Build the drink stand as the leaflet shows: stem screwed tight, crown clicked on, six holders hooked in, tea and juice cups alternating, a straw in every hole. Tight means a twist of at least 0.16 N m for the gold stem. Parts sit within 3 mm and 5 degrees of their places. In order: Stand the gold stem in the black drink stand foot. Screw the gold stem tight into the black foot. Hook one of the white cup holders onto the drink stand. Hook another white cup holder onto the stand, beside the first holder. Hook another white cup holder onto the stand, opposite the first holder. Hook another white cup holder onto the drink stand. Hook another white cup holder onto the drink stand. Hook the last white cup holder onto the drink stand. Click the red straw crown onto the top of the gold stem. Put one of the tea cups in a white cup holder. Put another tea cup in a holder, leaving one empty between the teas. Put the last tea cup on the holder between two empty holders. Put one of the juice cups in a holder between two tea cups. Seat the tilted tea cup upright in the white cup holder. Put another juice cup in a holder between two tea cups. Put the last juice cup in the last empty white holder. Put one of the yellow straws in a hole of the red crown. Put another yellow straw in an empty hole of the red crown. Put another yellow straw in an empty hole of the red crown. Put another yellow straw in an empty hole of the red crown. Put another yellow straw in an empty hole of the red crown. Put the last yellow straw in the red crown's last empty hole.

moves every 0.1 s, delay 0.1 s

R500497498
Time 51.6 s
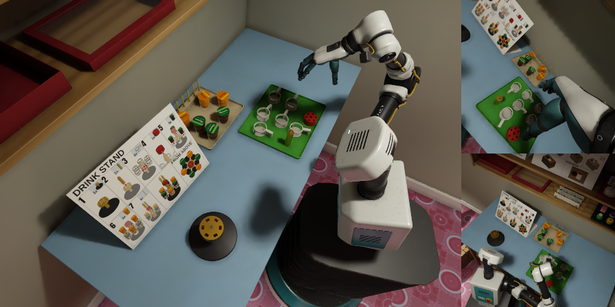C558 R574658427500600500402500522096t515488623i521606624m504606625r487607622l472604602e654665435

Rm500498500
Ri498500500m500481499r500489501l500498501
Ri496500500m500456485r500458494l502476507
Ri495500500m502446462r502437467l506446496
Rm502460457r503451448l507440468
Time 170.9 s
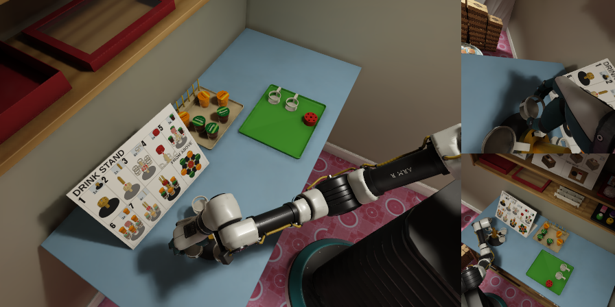C558 R470701297501600501403501475048t515513624i524576625m506577625r489542556l478542551e570663321

R502504499
R502503500
R502504500
R501503500499500501500
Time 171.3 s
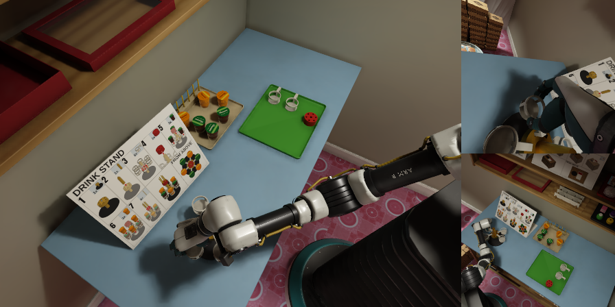C558 R470704297501600502403502475048t515513624i524576625m506577625r489542556l478542551e571663320

hold
R501499500499500501500
hold
hold
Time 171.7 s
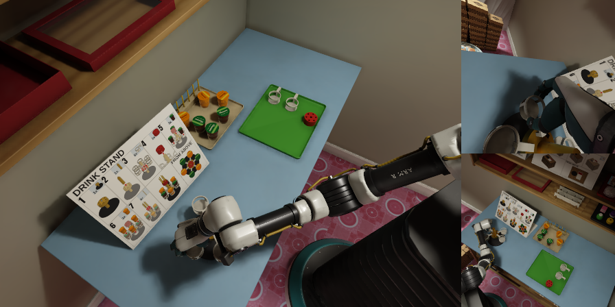C558 R470705297501600501403501475048t515513624i524576625m506577625r489542556l478542551e571663321

hold
R501499499499500501500
R501501499498499502500
R501503500497499502500
R501504500497500502500i498490498m501490498r500501500
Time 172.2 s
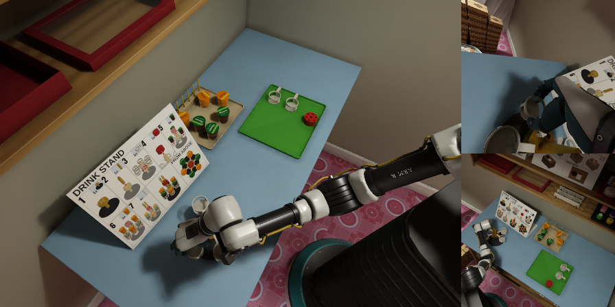C558 R470706297500600499403499475048t515513624i524576625m506576625r489542556l478542551e572664321

R501505500497500502500
R501505500497500502500
R501505500
R501498500500500500500
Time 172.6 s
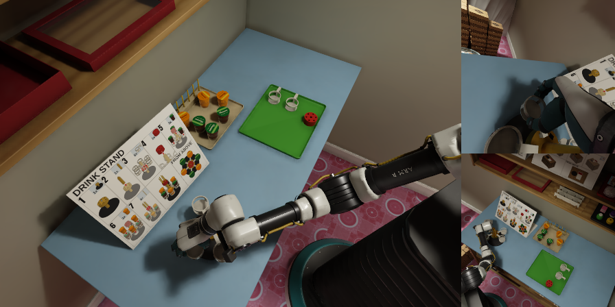C558 R470708296497600495403496475048t515512624i523576625m507576625r490543556l478542551e573664323

hold
hold
R501498499500500501500
hold
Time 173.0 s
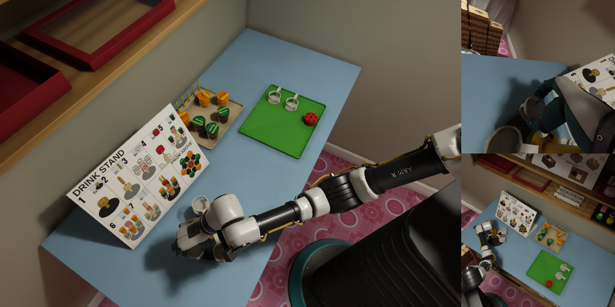C558 R470708297498600495403497475048t515512624i523576625m507576625r490543556l478542551e573664323

hold
R501499499499500501500t500518497i499493499m500493498
Rt500506500i500498500m500497500
Rt500499500i500501500m500501500
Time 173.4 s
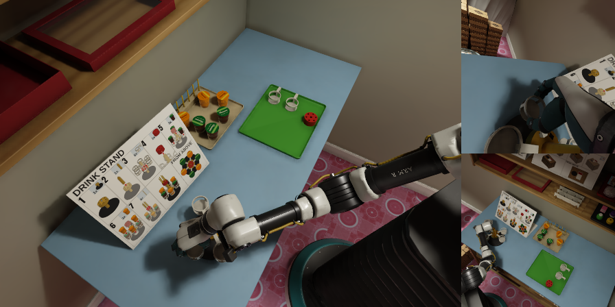C558 R470708297497600495403496475048t515512624i523576625m507576625r490543556l478542551e573665323

R500497500t500497500i500503500m500503500
R501497500t501496500i500505500m500505500
R502494500t501488500i500515500m500516500r500498503l501498503
R503487500t500491500i500513500m500513500r500499503l500499503
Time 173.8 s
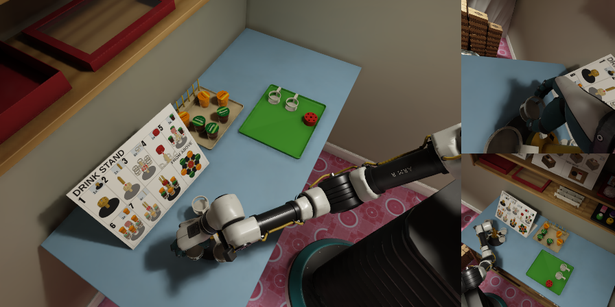C558 R470707296496600494403495475055t515509624i523579625m507580625r490543556l478542551e573665324

R507480500501500499500t500496500r500498506l500499504
R520478500501503499500t500501500m499501500
R535481500501506499500r500500502
R548486501501508499500r500500502l501498503
